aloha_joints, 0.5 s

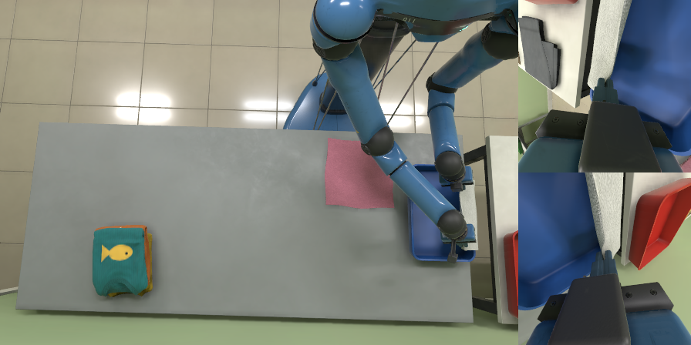R joints -40 40 55 16 -61 -141, 589 279 99, 27 55 -79, -4 83 56, 4. L joints -10 -9 126 -37 -107 -7, 396 289 99, 18 56 -81, 1 -83 -56, 3. Torso joints 652. Base. Camera 580 -413 1452, -17 1 -99, 1 100 1
[-0.182, -0.162, 2.194, -0.651, -1.864, -0.115, 0.03, -0.694, 0.702, 0.962, 0.286, -1.064, -2.463, 0.04, 0.652, 0.000, 0.000, 0.000]

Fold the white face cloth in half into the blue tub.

[-0.296, -0.150, 2.128, -0.587, -1.899, 0.030, 0.02, -0.636, 0.653, 1.002, 0.297, -1.164, -2.506, 0.02, 0.652, 0.000, 0.000, 0.000]
